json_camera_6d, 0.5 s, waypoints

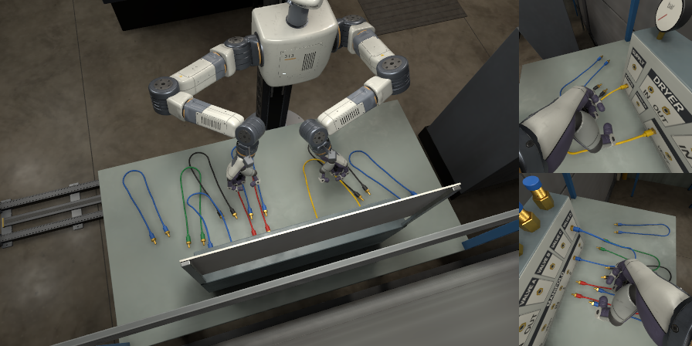R -36 51 1214, 43 66 61, -90 33 28, 14, tips 17 26 106, 17 68 108, 6 44 74, -10 40 66, -21 39 59. L 250 31 1281, -11 82 57, -94 11 -34, 14, tips 17 -26 106, 17 -68 108, 7 -44 74, -10 -41 66, -21 -39 59. Base. Camera 1350, 2 -39 -92
{"right": {"position": [-0.036, 0.051, 1.214], "rotation": [0.014, 0.675, -0.738, -0.901, 0.329, 0.283], "gripper": 0.014, "thumb": [0.017, 0.026, 0.106], "index": [0.017, 0.068, 0.108], "middle": [0.006, 0.044, 0.074], "ring": [-0.010, 0.040, 0.066], "little": [-0.021, 0.039, 0.059]}, "left": {"position": [0.250, 0.031, 1.281], "rotation": [0.336, 0.566, -0.753, -0.936, 0.109, -0.336], "gripper": 0.014, "thumb": [0.017, -0.026, 0.106], "index": [0.017, -0.068, 0.108], "middle": [0.007, -0.044, 0.074], "ring": [-0.010, -0.041, 0.066], "little": [-0.021, -0.039, 0.059]}, "base": [0.000, 0.000, 0.000]}

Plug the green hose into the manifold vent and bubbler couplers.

{"right": {"position": [-0.042, 0.050, 1.211], "rotation": [0.011, 0.676, -0.737, -0.904, 0.322, 0.282], "gripper": 0.015, "thumb": [0.017, 0.026, 0.106], "index": [0.017, 0.068, 0.107], "middle": [0.006, 0.044, 0.074], "ring": [-0.010, 0.040, 0.067], "little": [-0.021, 0.040, 0.059]}, "left": {"position": [0.183, -0.008, 1.245], "rotation": [0.276, 0.614, -0.740, -0.958, 0.112, -0.264], "gripper": 0.014, "thumb": [0.017, -0.026, 0.106], "index": [0.017, -0.067, 0.108], "middle": [0.007, -0.044, 0.073], "ring": [-0.010, -0.041, 0.065], "little": [-0.021, -0.040, 0.060]}, "base": [0.000, 0.000, 0.000]}
